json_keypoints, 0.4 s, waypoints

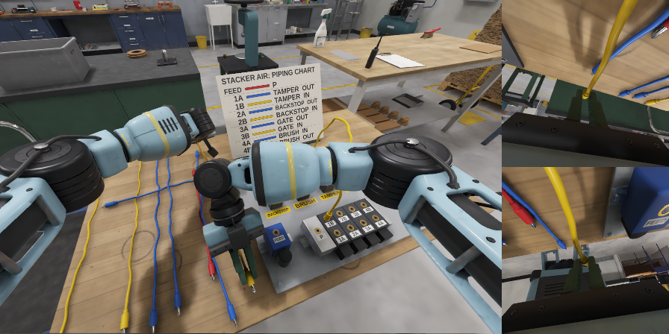R 299 6 75, -62 -28 -73, 41 -91 0, 13. L 768 215 54, 59 34 -73, -50 87 0, 13. Base. Head 0 46. Camera 198 0 493, 69 0 -72, 0 -100 0
{"right": {"points": [373.4, 40.4, 162.7, 291.9, 21.2, 75.2, 305.5, -8.6, 75.3]}, "left": {"points": [697.3, 174.8, 142.1, 760.0, 229.6, 54.2, 776.3, 201.2, 54.2]}, "base": [0.0, 0.0, 0.000], "head": [0.000, 0.804]}

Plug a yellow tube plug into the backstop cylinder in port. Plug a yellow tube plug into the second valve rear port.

{"right": {"points": [333.6, -32.1, 250.2, 283.9, -61.5, 144.5, 297.2, -76.9, 144.5]}, "left": {"points": [677.3, 172.6, 193.2, 703.4, 216.0, 84.0, 718.3, 202.7, 84.0]}, "base": [0.1, -0.2, 0.000]}
